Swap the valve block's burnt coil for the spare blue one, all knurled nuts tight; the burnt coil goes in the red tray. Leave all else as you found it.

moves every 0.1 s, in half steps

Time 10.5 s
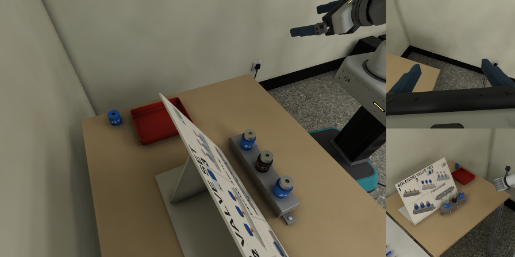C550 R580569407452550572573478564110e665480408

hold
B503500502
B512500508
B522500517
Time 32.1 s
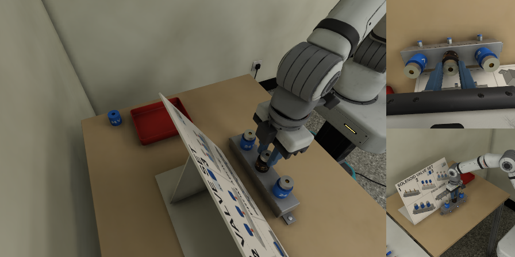C550 R544608321500600500548500412027e607504373

R502498499500382500500
R502498499500382500500
R502498499500382500500
R502498499499380498500
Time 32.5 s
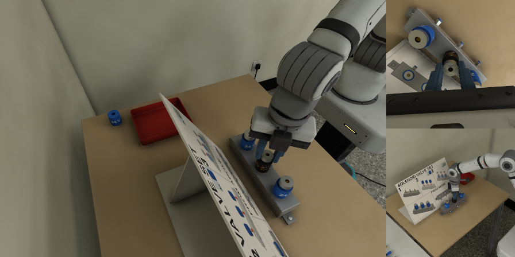C550 R544608321500600500598500483027e607504373

R502498499499380498500
R502498499500382500500
R502498499500382500500
R502498499500382500500
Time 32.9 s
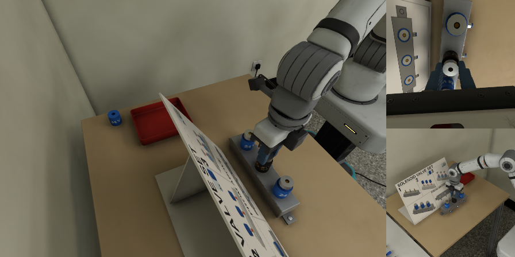C550 R544608321500600500575501567027e607504373

R502498499500382500500
R502498499502382499500
R502498499502382499500
R502498499500380500500
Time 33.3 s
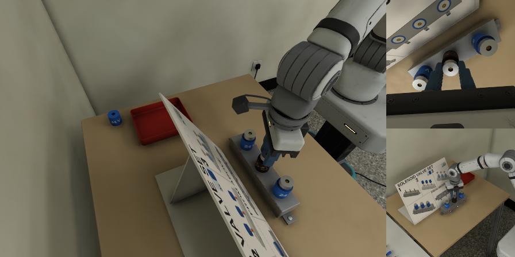C550 R544608321500600500495500600027e607504373

R502498499500388500500
R502498499502432499500
R502498499502476499500
hold
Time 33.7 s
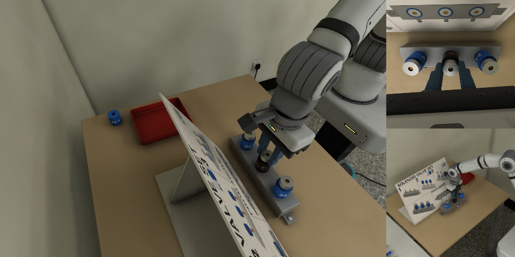C550 R544608321500600500454500589027e607504373

hold
R502498499500502500513
hold
hold
hold
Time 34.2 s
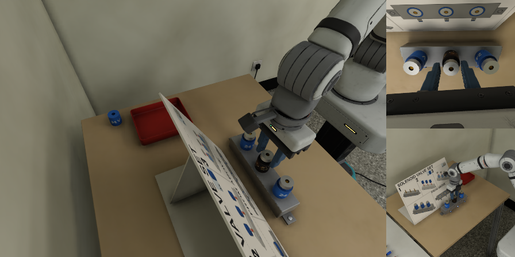C550 R544607320500600500454500589040e607504373

hold
hold
R501500502500508500500
R501500502500550500500
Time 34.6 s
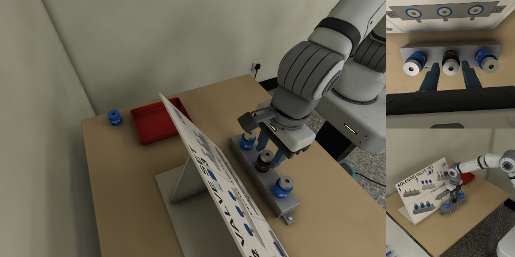C550 R544608320500600500456500590040e607504373

R500500500500594500500
R500500500500614500500
R500500500500618500500
R500500500500620500500
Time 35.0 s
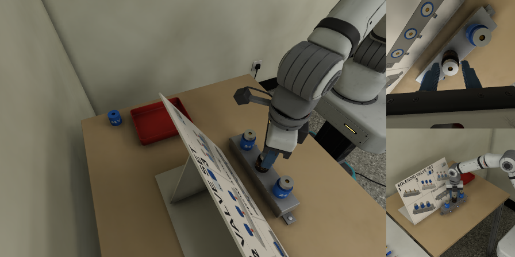C550 R544608321500600500544500590040e607504373

R500500500500620500500
R500500500500618500500
R500498500500618500500
R500498500500618500500
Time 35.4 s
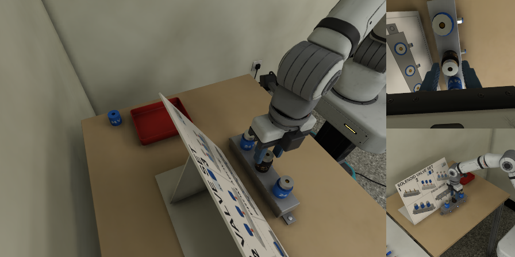C550 R544608320500600500598500522040e607504373

R500500500500618500500
R500500500500618500500
R500500500500618500500
R500500500500618500500
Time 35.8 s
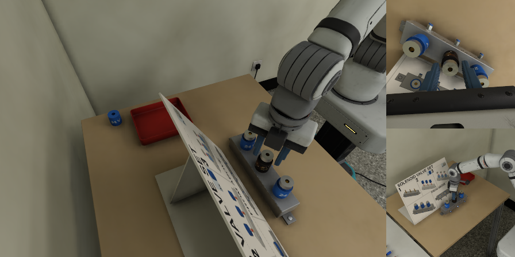C550 R544608320500600500578500437040e607504373

R500500500500618500500
R500500500500618500500
R501500502500618500500
R501498502500620500500
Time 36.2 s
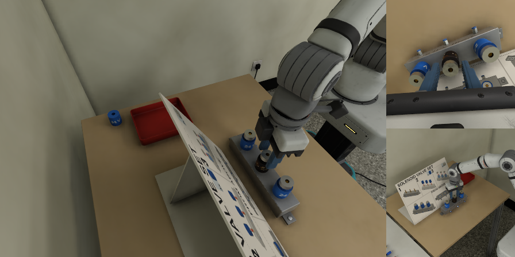C550 R544608321500600500499500400040e607504373

R500498500500620500500
R500500500500618500500
R500500500500618500500
R500500500500618500500
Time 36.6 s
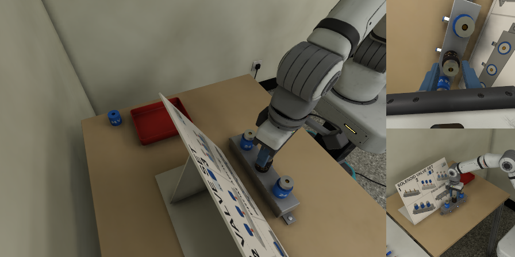C550 R544608321500600500421500438040e606504373

R500500500500618500500
R500500500500618500500
R500498500501610502460
R500498500501568502500
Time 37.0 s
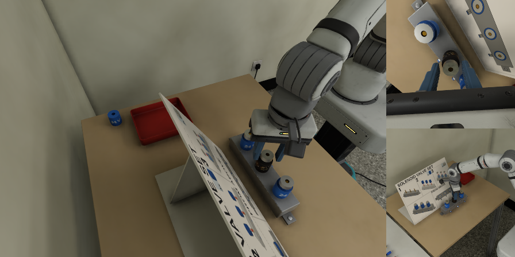C550 R544608320500600500401500516040e606504372

R502500499500524500500
hold
hold
hold
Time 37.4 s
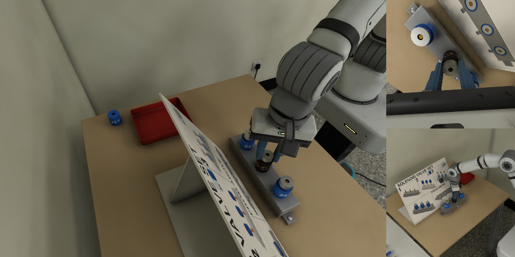C550 R544608320500600500402500520027e606504372

R503500501500492500500
R503500501500450500500
R503500501500404500500
R503500501500384500500
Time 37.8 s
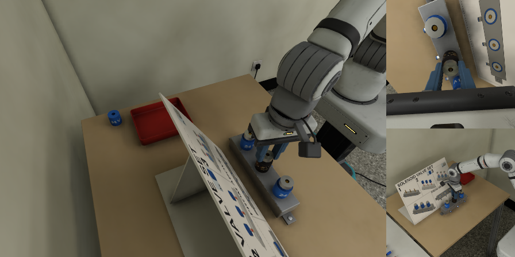C550 R544608320500600500404500473027e607504373

R503500501499380498500
R501500502499380498500
R500500500500380500500
R500500500500382500500
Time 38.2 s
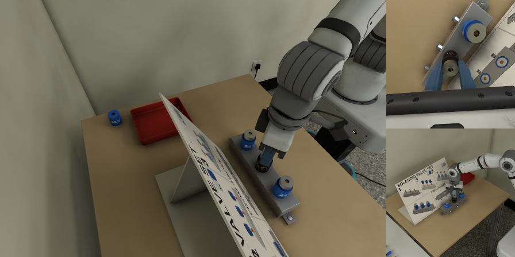C550 R544608320499600500461500408027e607504373

R500500500499382498500
R500500500500382500500
R500500500500382500500
R500500500502380499500
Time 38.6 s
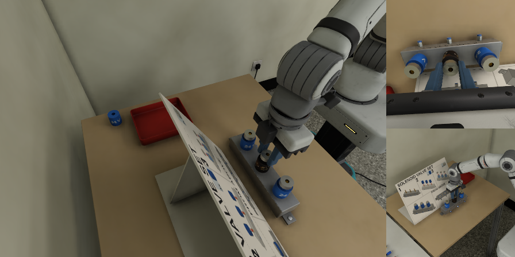C550 R544608321500600500548500412027e607504373

R500500500500380500500
R502500499500382500500
R502500499500382500500
R502498499500382500500
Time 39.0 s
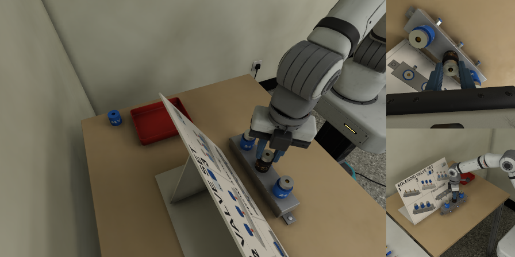C550 R544607321500600500599500483027e607504373

R502498499502382499500
R502498499500380500500
R502498499500380500500
R502498499500382500500
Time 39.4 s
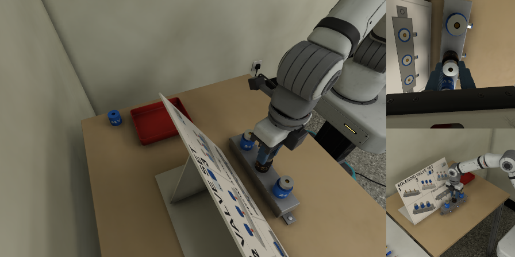C550 R544607321500600500581500558027e607504373

R502498499500390500500
R502500499500432500500
R502500499500476500500
hold
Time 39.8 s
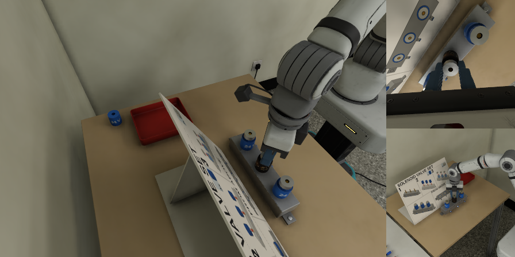C550 R544607321499600500541500591027e607504373

hold
R502500499500500500513
hold
hold
hold
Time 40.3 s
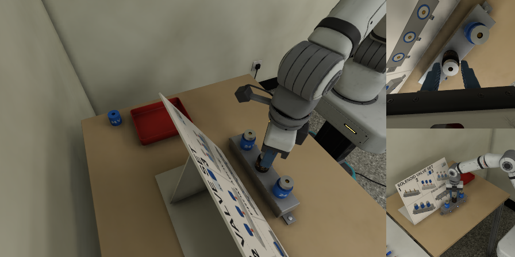C550 R544607320499600500540500592040e607504373

hold
hold
R500498500500510500500
R500498500500550500500
